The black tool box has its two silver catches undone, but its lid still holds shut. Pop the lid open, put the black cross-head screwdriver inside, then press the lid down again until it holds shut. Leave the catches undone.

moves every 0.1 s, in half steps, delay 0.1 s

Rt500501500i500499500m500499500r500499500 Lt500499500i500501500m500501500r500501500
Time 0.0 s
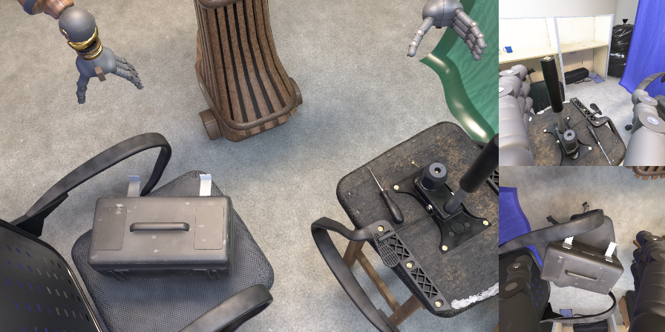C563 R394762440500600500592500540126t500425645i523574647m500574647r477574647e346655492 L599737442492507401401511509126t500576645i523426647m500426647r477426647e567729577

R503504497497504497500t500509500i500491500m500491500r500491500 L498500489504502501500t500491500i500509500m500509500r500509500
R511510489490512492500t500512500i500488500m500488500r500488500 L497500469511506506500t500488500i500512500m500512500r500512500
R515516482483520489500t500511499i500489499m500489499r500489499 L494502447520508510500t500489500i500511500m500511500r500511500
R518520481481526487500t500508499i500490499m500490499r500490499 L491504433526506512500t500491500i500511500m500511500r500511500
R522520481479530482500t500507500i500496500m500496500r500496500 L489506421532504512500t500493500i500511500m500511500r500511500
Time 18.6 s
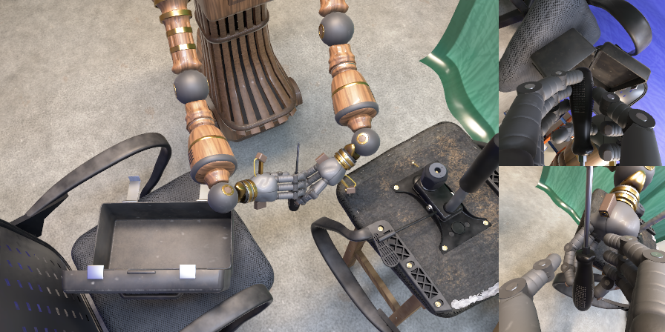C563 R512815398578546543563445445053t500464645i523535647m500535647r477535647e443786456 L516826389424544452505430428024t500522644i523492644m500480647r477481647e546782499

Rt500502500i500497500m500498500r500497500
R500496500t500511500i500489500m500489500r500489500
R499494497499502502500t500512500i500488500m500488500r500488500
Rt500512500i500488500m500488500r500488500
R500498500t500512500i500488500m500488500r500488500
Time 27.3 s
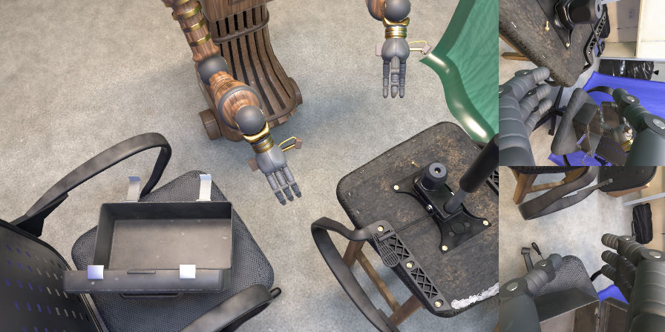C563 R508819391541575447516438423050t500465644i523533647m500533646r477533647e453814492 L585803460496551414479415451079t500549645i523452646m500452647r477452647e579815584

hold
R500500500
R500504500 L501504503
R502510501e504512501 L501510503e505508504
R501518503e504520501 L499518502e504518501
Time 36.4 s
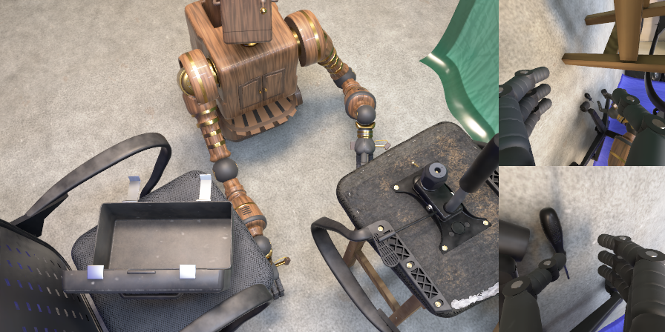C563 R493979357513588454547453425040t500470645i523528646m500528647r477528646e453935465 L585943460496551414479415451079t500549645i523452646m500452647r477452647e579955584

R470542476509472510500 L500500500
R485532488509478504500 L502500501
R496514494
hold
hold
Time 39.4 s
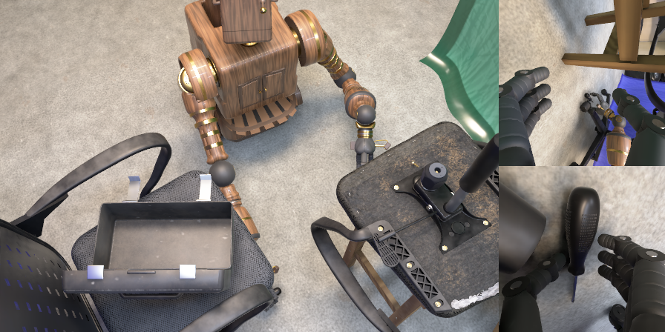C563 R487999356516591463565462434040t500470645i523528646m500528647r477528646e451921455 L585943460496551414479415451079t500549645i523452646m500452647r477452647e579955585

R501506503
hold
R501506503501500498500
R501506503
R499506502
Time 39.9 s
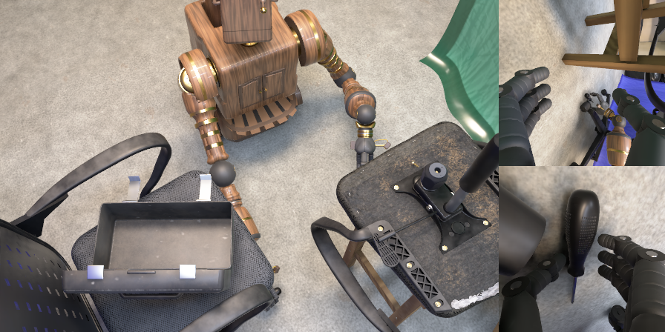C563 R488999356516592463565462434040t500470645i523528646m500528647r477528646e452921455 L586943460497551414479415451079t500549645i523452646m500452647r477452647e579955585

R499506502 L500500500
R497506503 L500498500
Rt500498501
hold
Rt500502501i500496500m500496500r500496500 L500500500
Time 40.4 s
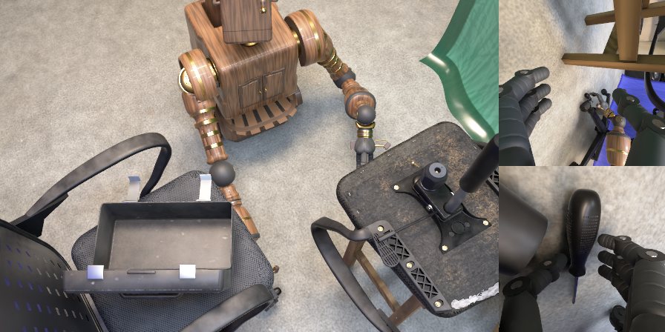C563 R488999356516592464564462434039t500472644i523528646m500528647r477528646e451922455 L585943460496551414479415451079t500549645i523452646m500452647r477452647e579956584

Rt500511500i500489500m500488500r500489500
R500508500i500489500m500488500r500489500
Rt500512500i500499500m500488500r500488500
Rt500501500i500500499m500500499r500501500
R502504501t500503498i500498499m500500499r500500499
Rt500508496i500495499m500497498r500497498
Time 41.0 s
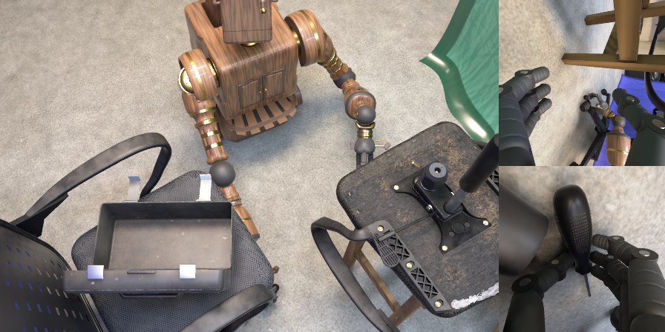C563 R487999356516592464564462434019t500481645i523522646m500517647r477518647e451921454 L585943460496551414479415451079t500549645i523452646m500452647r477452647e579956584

Rt500509496i500494499m500495498r500495498
Rt500510496i500493498m500493498r500493498
Rt500509497
hold
Ri500494499m500495499r500495499
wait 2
R498498499
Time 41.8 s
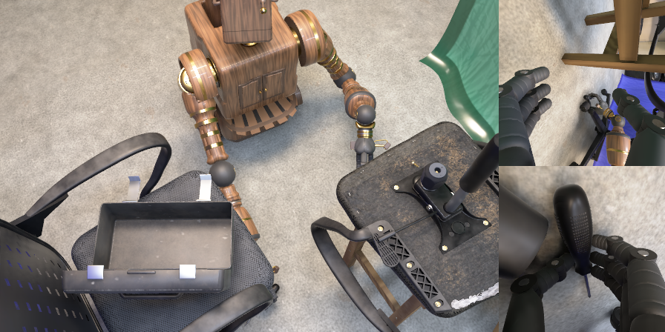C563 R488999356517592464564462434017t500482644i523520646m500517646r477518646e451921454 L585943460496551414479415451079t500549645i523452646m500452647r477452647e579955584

R499492497
R500486494
R503478493
R501476492
R500476494
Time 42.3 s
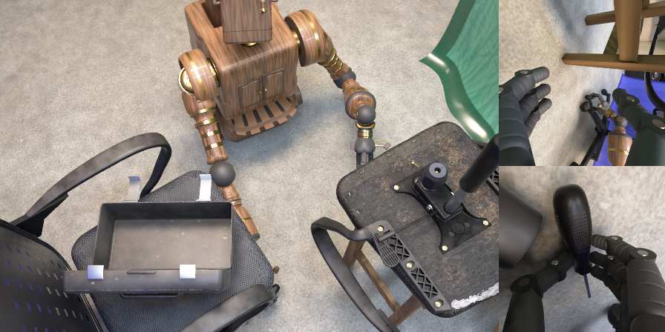C563 R488998355517592464564462434017t500482644i523519646m500516646r477517646e451921454 L585943460496551414479415451079t500549645i523452646m500452647r477452647e579955584

R503470493
R504470495t500510497i500493498r500495499
R504468495
R503468497
R503472497
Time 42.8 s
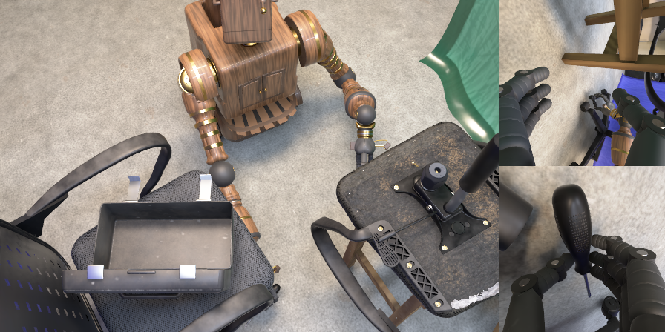C563 R488991354517592463564462434017t500482644i523519646m500516646r477517646e451921455 L585943460496551414479415451079t500549645i523452646m500452647r477452647e579955584

R501480498
R501488498t500511496i500493498m500495499r500494498
hold
hold
hold
hold
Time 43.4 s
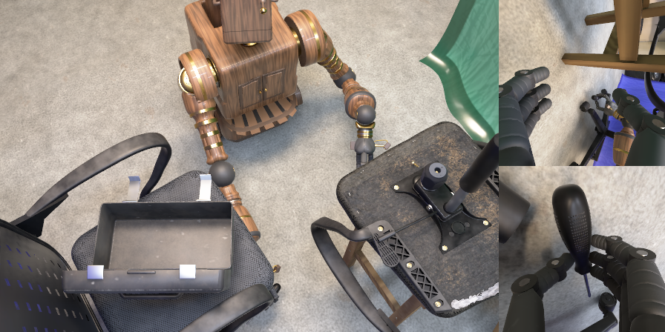C563 R489988353517592463564462434017t500482644i523519646m500516646r477517646e451922455 L585943460496551414479415451079t500549645i523452646m500452647r477452647e579955584

R501498498
hold
hold
hold
hold
R507488505496500505500 L500500500
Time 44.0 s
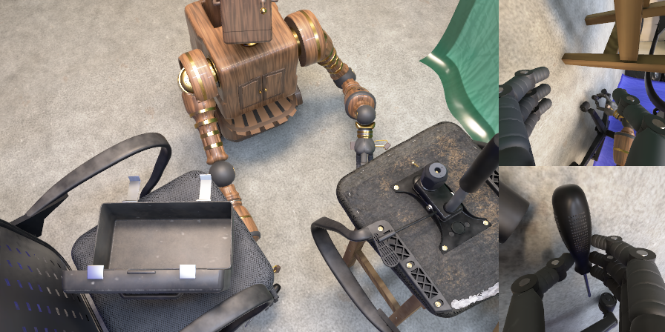C563 R489988353516592464564462434017t500482644i523519646m500516646r477517646e451921455 L585943460496551414479415451079t500549645i523452646m500452647r477452647e579955584

R515476512491496512500 L502500501
R525462524488492515500
R529454536488488515500
R535450554489482511500
R538448565491476507500 L500498500
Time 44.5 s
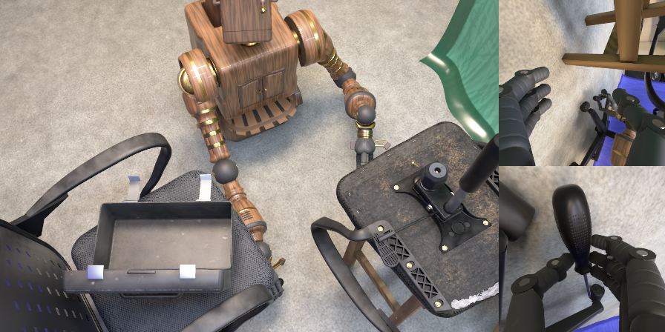C563 R493980358510590457571463440017t500481644i523519646m500516646r477517646e454931462 L585943460496551414479415451079t500549645i523452646m500452647r477452647e579955585

R539448572493470502500
R537448578493466497500
R536450582489462494500 L498500499
R534450581488462491500
R533448578485462488500i500492497
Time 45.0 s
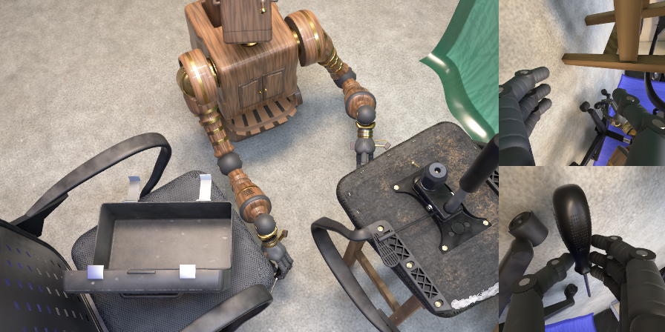C563 R503966378522585453585459466017t500481644i523519646m500516646r477517646e456945479 L585943460496551414479415451079t500549645i523452646m500452647r477452647e579955584

R527450572482466485500
R521458559484472486500
R514466542487480489500
R509480522491488495500
R504492508
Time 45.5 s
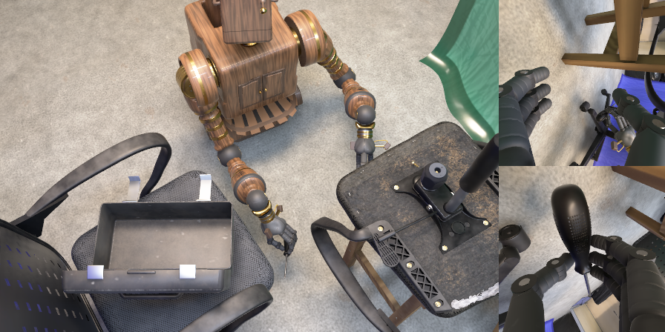C563 R509954395545575451585447497017t500481644i523518646m500516646r477517646e455954492 L585943460496551414479415451079t500549645i523452646m500452647r477452647e579956584

hold
hold
R498500499 L498498499
hold
R498498499
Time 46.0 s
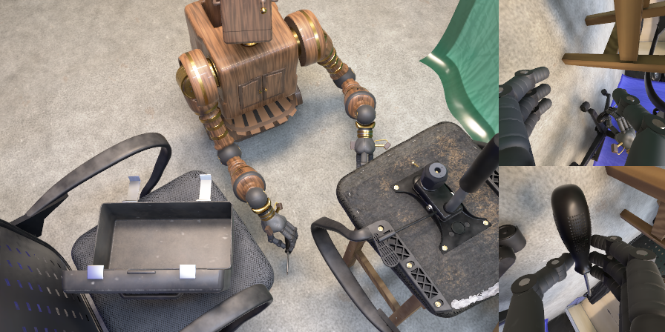C563 R510953396546574451585447500017t500481644i523518646m500516646r477517646e455955493 L585943460496551414479415451079t500549645i523452646m500452647r477452647e579956584

R498492499 L500494500
R500486500e501486498 L500486500e502486501
R500478500e500478500 L500478500e501476503
R500472500e499472502 L502474501e500470504
R502470501e502468501 L502470501e502466505
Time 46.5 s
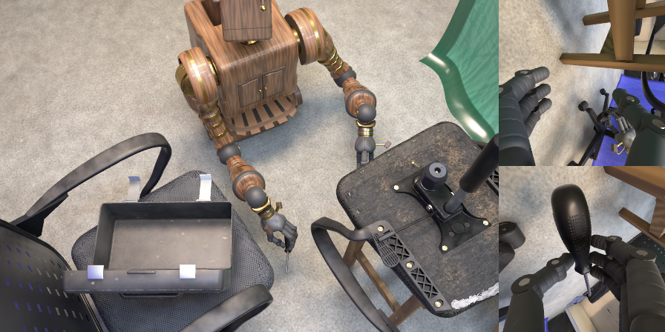C563 R510950396546574451585447499017t500481644i523518646m500516646r477517646e455952493 L585940460496551414479415451079t500549645i523452646m500452647r477452647e579953584

R502462501e502462501 L500462500e503460503
R500454500e501458498 L500456500e502458501
R500448500e501456496 L500450500e504456500
R499446502e501456496 L497446501e507456498
R500452500e501458496 L500452500e504456500
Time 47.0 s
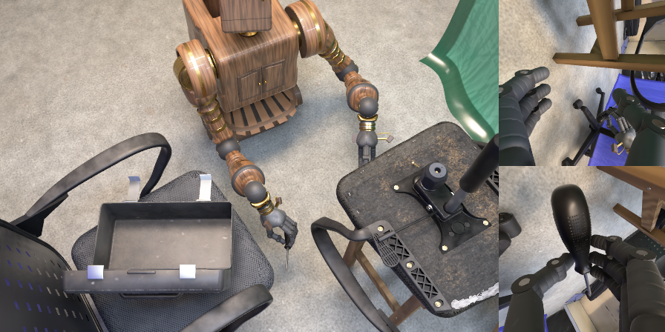C563 R510938396546574450585447499017t500481644i523518646m500516646r477517646e455942493 L585928460496551414479415451079t500549645i523452646m500452647r477452647e580942584

R503458499e503458499 L502458501e503456503
R503458499e503456499 L502458501e503456503
R502456501e502458501 L500458500e503456503
R500456500e500458500 L500456500e502458501
R499456502e500458500 L500456500e502458501
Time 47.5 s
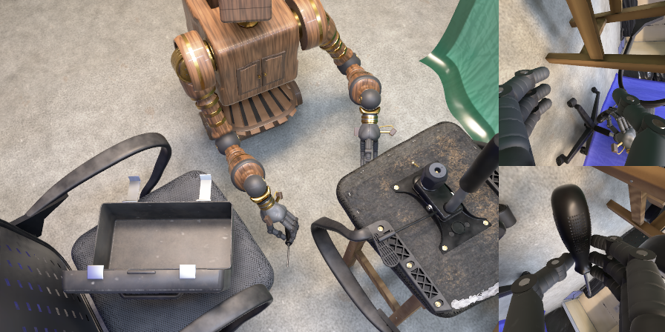C563 R510926396546574451585447500017t500481644i523518646m500516646r477517646e455930492 L586916460496551414479415451079t500549645i523452646m500452647r477452647e580931584

R499460502e499460502 L500458500e499458502
R499458502e500458500 L498458499e499458502
R499458502e500458500 L497460501e499458504
R498456499e498458499 L498458499e500458500
R498458499e498458499 L498458499e500460500
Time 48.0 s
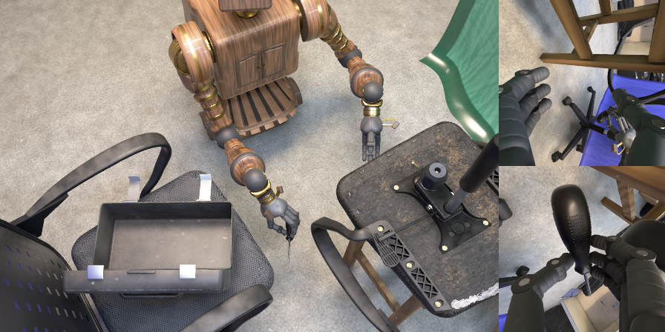C563 R511915396546574451585447500017t500481644i523518646m500516646r477517646e455918492 L586905460496551414479415451079t500549645i523452646m500452647r477452647e580919584

R496454499e497458497 L499454497e500460496
R498456499e499458497 L499456497e499460497
R498458499e498458499 L498460499e498460499
R499460502e499460502 L499462502e499458504
R499456502e500458500 L499456502e503456503
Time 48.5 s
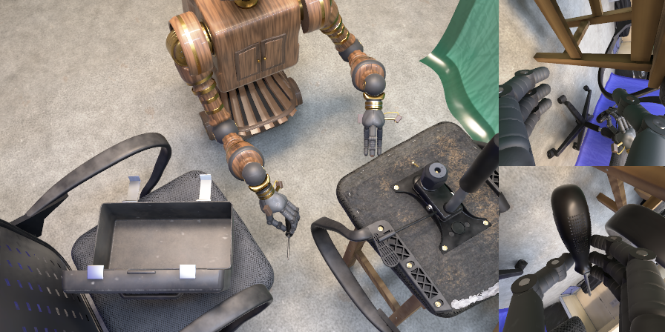C563 R510903396546574451585447499017t500481644i523518646m500516646r477517646e455907492 L585894460496551414479415451079t500549645i523452646m500452647r477452647e580908583

R502456501e500458500 L500456500e504456501
R502458501e502458501 L502458501e503456503
R502458501e503458499 L502458501e503456503
R500456500e501458498 L500458500e501458503
R500456500e501458498 L498456499e500458500
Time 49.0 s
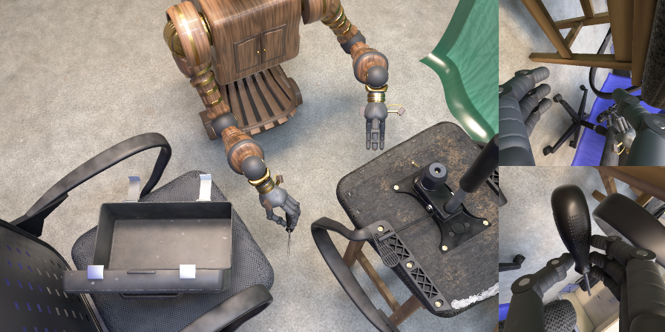C563 R510893396546574451585447499017t500481644i523518646m500516646r477517646e455896492 L586883460496551414479415451079t500549645i523452646m500452647r477452647e580896584

R500458500e500458500 L500458500e499458502
R500458500i500492497m500496499r500496499e500458500 L500458500e501458503
R500456500e500458500 L500458500e502458501
R497454501e500460500 L497456501e502458501
R499454504e500460500 L499456502e501458503
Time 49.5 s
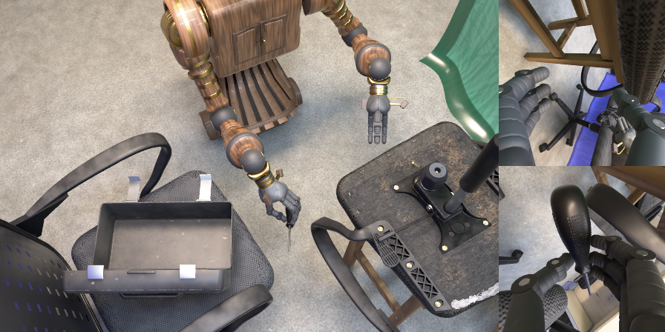C563 R510881396546574451585447499017t500481644i523518646m500516646r477517646e455884492 L585871460496551414479415451079t500549645i523452646m500452647r477452647e580885584

R500460500e500460500 L500460500500500500500e501458503
R503462499e502458501 L502460501e501458503
R503458499e503458499 L502458501e501456503
R502454501e503456499 L502456501e502456501
R500454500e501458498 L500456500e500458500
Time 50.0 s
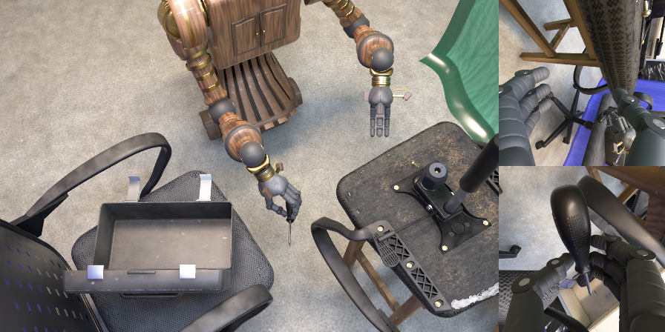C563 R510869396546574451585447500017t500481644i523518646m500516646r477517646e455873492 L585859460496551414479415451079t500549645i523452646m500452647r477452647e580873584

R499458502e500460500 L498458499e500460500
R499460502e500460500 L498460499e500460500
R497460501e497460501 L498460499e498460499
R498462499e497460501 L498462499e495460502
R498468499e497460503 L499468502e493462506
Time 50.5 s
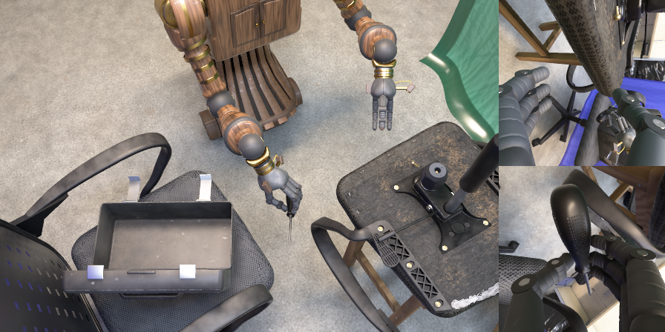C563 R510858396546574451585447499017t500481644i523518646m500516646r477517646e455862492 L585848459496551414479415451079t500549645i523452646m500452647r477452647e580862584

R499474502e497470503 L499476502e496470505
R499480502e499482502 L499482502e499482502
R500488500e500490500 L500488500e500490500
R498494499 L499494497
hold
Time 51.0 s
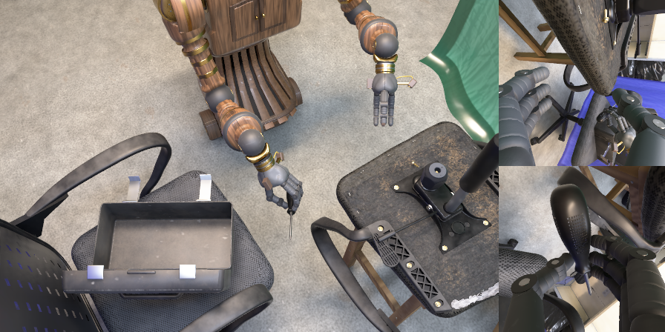C563 R510854396546574451585447499017t500481644i523518646m500516646r477517646e455855493 L586843460496551414479415451079t500549645i523452646m500452647r477452647e579855585

hold
hold
hold
R500496500
R502490501e501492498 L501490503e503490503
R502476501e501478498 L502476501e502478501
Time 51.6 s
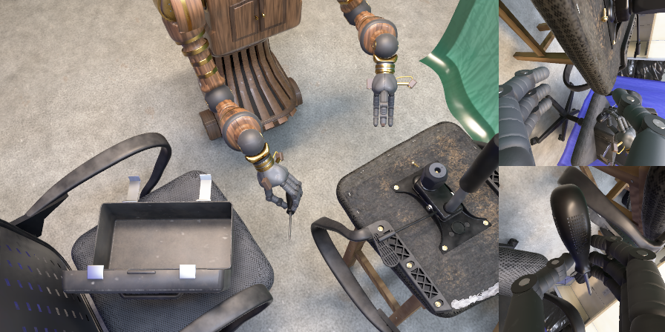C563 R510853396546574451585447499017t500481644i523518646m500516646r477517646e455855493 L585843460496551414479415451079t500549645i523452646m500452647r477452647e579855584

R500462500e500464500 L500462500e500464500
R499452502e501456498 L500452500e503456499
R497442503e501454496 L497444503e505454498
R499448502e501456496 L499450502e504456500
R503458499e503458499 L502458501e504458501
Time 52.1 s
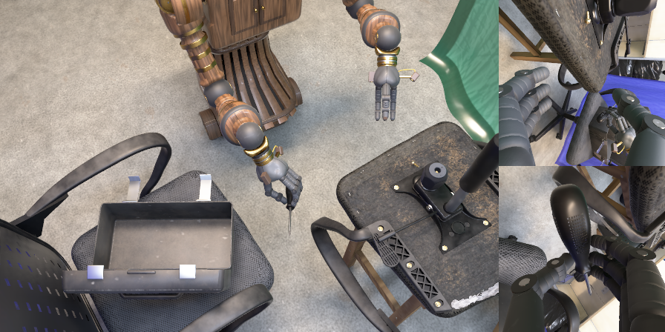C563 R509843396546574450585447499017t500481644i523518646m500516646r477517646e455845493 L585833460496551414479415451079t500549645i523452646m500452647r477452647e580846584

R504460500e503458499 L502460501e503458503
R502454501e503458499 L502456501e502458501
R499456502e500458500 L500458500e500458500
R500458500e500458500 L500458500e500458500
R500458500e500458500 L500458500e500458500
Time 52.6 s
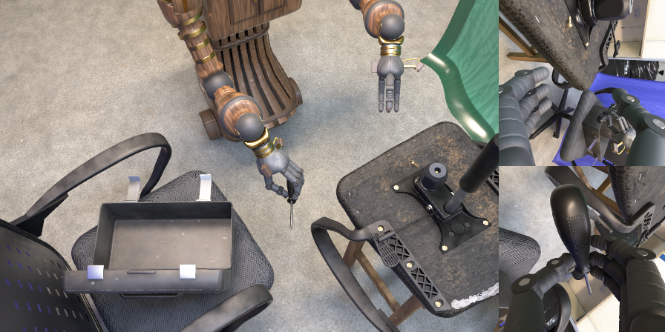C563 R510831396546574451585447500017t500481644i523518646m500516646r477517646e455834492 L586821460496551414479415451079t500549645i523452646m500452647r477452647e581834584

R497458501e497460501 L499458502e497460501
R497462503e497460501 L497462501e497460503
R497468501e496462505 L497468501e490464503
R498482499e497474503 L498482499e493476502
L499494497
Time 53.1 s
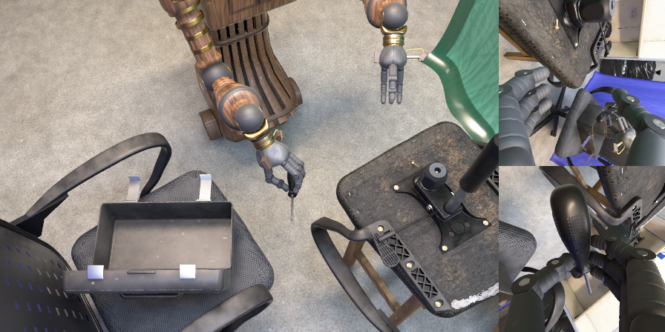C563 R510821396546574451585447500017t500481644i523518646m500516646r477517646e455823493 L586811460496551414479415451079t500549645i523452646m500452647r477452647e580823585

hold
hold
L500498500
hold
R486498497504504501500
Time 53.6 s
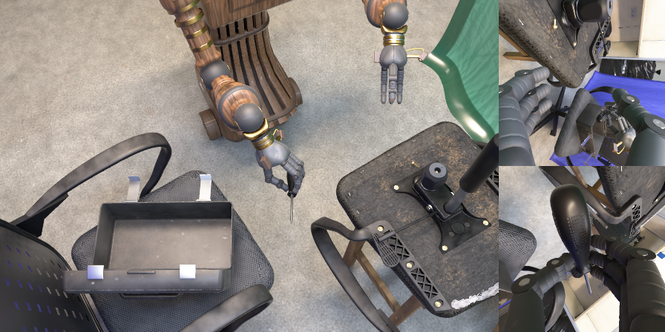C563 R510821396546574451585447499017t500481644i523518646m500516646r477517646e455822493 L585810460496551414479415451079t500549645i523452646m500452647r477452647e579823584

R465500491507512503500 L501498503
R438504483512522507500
R415506477518532509500
R399508469520540510500
R391510466520544510500
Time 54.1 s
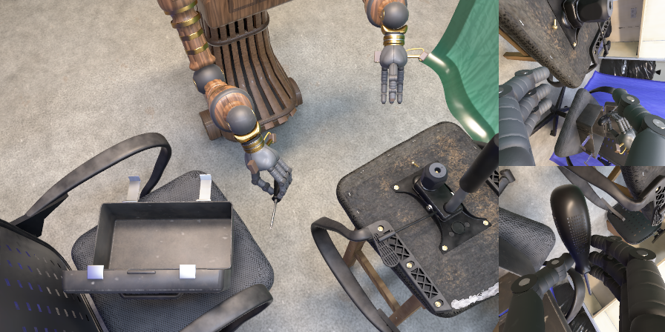C563 R497822393535580451585451481017t500481644i523518646m500516646r477517646e448821488 L586811460496551414479415451079t500549645i523452646m500452647r477452647e579822585

R389510465521546508500
R387510466521550508500
R387508466517552506500 L497498501
R386506468515552506500
R389508467516552504500 L500498500
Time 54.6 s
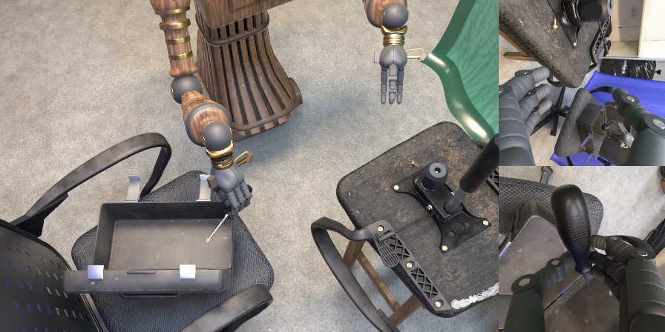C563 R466826383508590457570464438017t500481644i523518646m500516646r477517646e432816476 L585811460496551414479415451079t500549645i523452646m500452647r477452647e579822585

R391510466514552503500 L503500499
R388510469512552502500
R386510474510554502500
R389516478510552502500
R398528481511546500500
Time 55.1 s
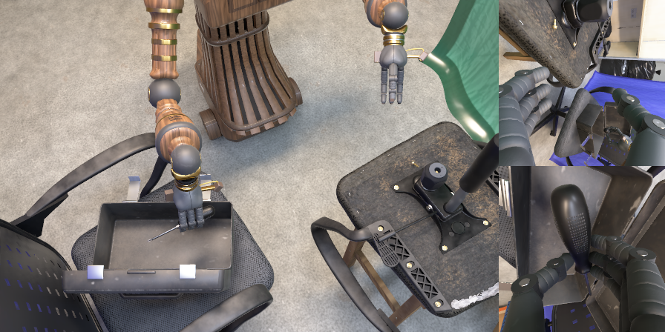C563 R435829374488595471531476408017t500481644i523518646m500516646r477517646e417807466 L585810460496551414479415451079t500549645i523452646m500452647r477452647e579822585

R416544486510538497500
R435562491507528498500
R460574493504516500500
R482580497 L500498500
R494582500500502500500
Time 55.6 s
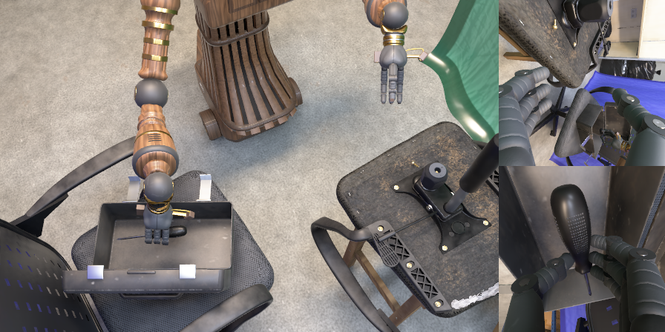C563 R415843370481597484500484401017t500481644i523518646m500516646r477517646e411802463 L585810460496551414479415451079t500549645i523452646m500452647r477452647e579822585

R494582498 L501500498
R496574499 L500500500
R497562501
R498550499 L499498502
R499542497
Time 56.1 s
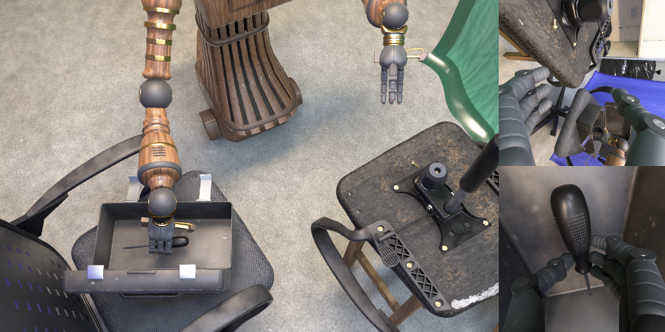C563 R413864370481597485499484401017t500481644i523518646m500516646r477517646e413805464 L585810460496551414479415451079t500549645i523452646m500452647r477452647e579823584

R501530498
R500518500
R503508499
hold
hold
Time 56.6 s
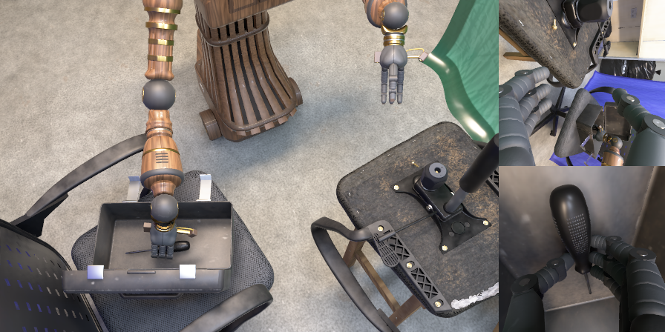C563 R413872369481597484500484401017t500481644i523518646m500516646r477517646e415804463 L586810459496551414479415451079t500549645i523452646m500452647r477452647e579822584

R497502501
R500502500
R502502501
Rt500506498i500496498m500498499r500497499
Rt500501500i500499500m500499500r500499500
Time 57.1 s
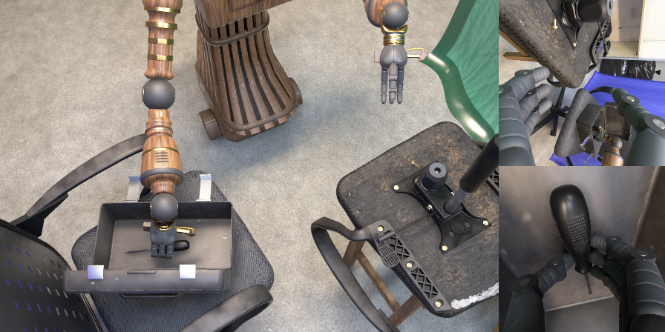C563 R413872370481597484500484401017t500481644i523518646m500516646r477517646e415804463 L586810460496551414479415451079t500549645i523452646m500452647r477452647e579822585

R500502500t500498500i500501500m500502500r500502500
Rt500497500i500503500m500503500r500503500
Rt500496500i500504500m500504500r500505500
Rt500492500i500508500m500510500r500509500
R497498501t500491500 L497498501
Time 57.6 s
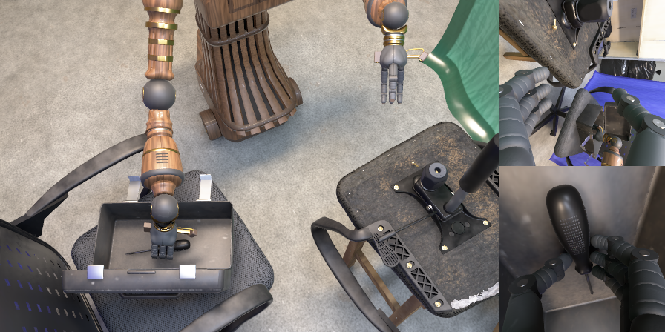C563 R413872369481597484500484401022t500479645i523520646m500518646r477519646e416804463 L586810460496551414479415451079t500549645i523452646m500452647r477452647e579822585

Rt500494500
R497500501i500502501 L499500497
Ri500501501
R497496501r500501500
R497494501
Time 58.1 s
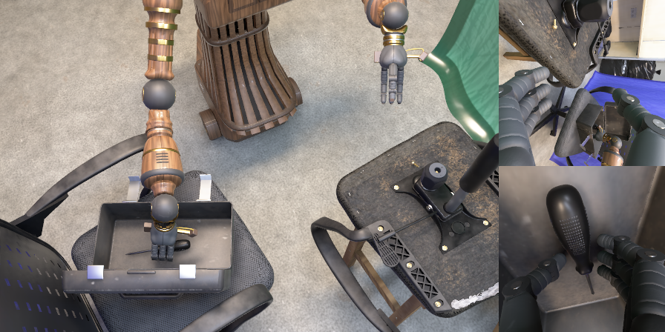C563 R413873370481597484500484401039t500471645i523528647m500528647r477527646e416804463 L585811460496551414479415451079t500549645i523452646m500452647r477452647e579823584

R500490500
R502482501
R504466501
R504450501
R504436501498500499500
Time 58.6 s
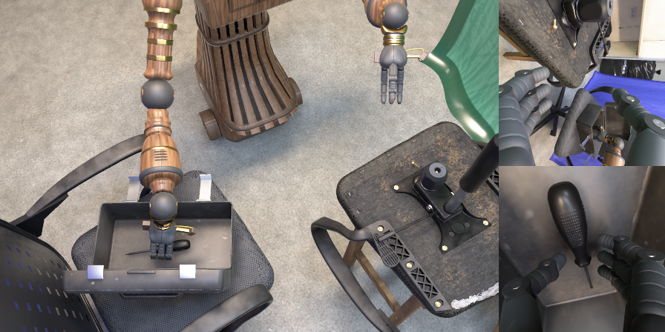C563 R413868370481597484500484401039t500470645i523528647m500528647r477528646e414805464 L585811460496551414479415451079t500549645i523452646m500452647r477452647e579822584

R502424501
R502412494496500499500
R503402486493500497500
R501396479489500496500
R498392476485500494500
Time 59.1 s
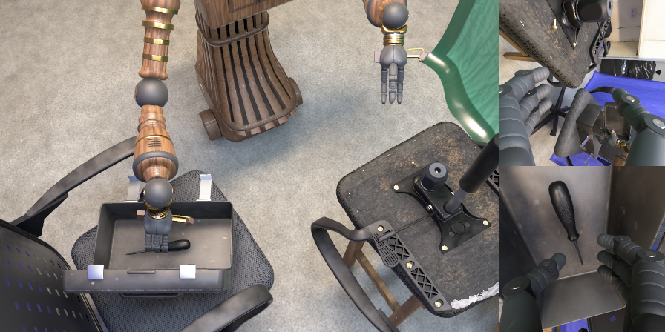C563 R414846368482596480499480402039t500470645i523528647m500528647r477528646e410803463 L586810460496551414479415451079t500549645i523452646m500452647r477452647e579822585

R500386472483500494500
R500386466485500494500 L500498500
R505388457484498496500 L503500499
R503392456484498496500 L503500499
R499394452482498496500
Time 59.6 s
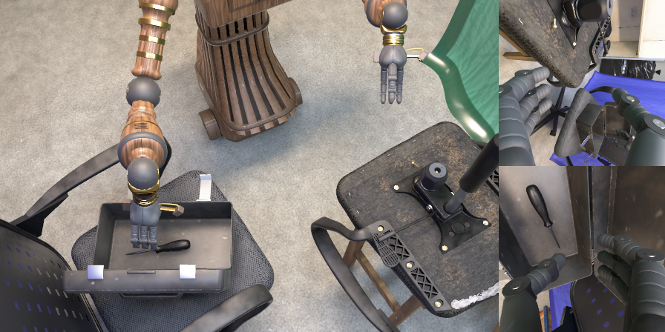C563 R414816359487593467498466406039t500470645i523528647m500528647r477528646e407794457 L585810460496551414479415451079t500549645i523452646m500452647r477452647e579822585

R495398445480498497500
R494412436480496497500
R495432428481496495500
R494456430481496493500
R493476440483498494500
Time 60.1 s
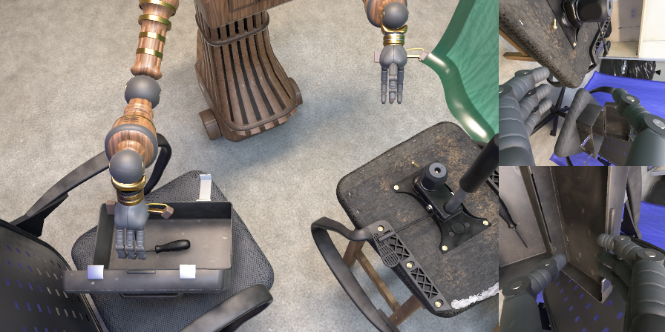C563 R414791343492587451499451413039t500470645i523528647m500528647r477528646e411779448 L585810460496551414479415451079t500549645i523452646m500452647r477452647e579822584

R494490459486498497500
R498496482
L501500498
R498502499 L501500498
hold
